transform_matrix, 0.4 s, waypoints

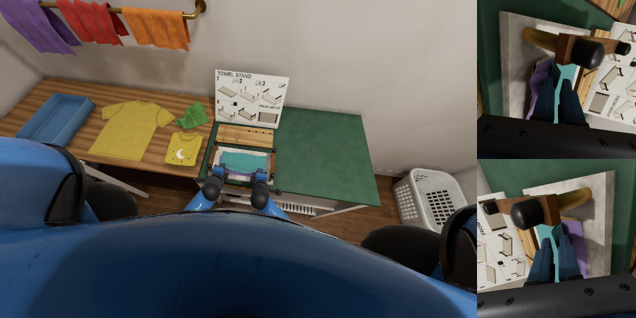R 399 -59 61, 76 -2 -65, -65 1 -76, 12. L 402 136 61, 76 -1 -65, 65 -1 76, 12. Base. Head 8 64. Camera 91 9 824, 43 6 -90, 14 -99 0
right matrix: -0.017 -0.647 0.762 0.399 -1.000 0.008 -0.015 -0.059 0.004 -0.763 -0.647 0.061; gripper: 0.012
left matrix: 0.017 0.647 0.763 0.402 1.000 -0.012 -0.012 0.136 0.001 0.763 -0.647 0.061; gripper: 0.012
base: 0.000 0.000 0.000
head: 0.139 1.118

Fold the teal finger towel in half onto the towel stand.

right matrix: -0.015 -0.652 0.758 0.387 -1.000 0.011 -0.011 -0.060 -0.001 -0.758 -0.652 0.074; gripper: 0.018
left matrix: 0.017 0.656 0.755 0.390 1.000 -0.013 -0.011 0.135 0.002 0.755 -0.656 0.073; gripper: 0.017
head: 0.143 1.116
